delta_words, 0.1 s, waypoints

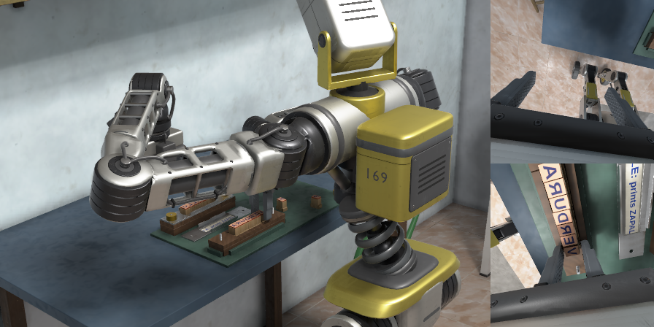R 12 839 1795, 0 100 1, -74 0 67, 29. L -186 623 1419, 0 100 0, 68 0 74, 110. Base. Camera 895, -1 37 93, 100 3 0

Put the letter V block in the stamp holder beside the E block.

R down 1 cw 1 open 24 L away 1 B500500500
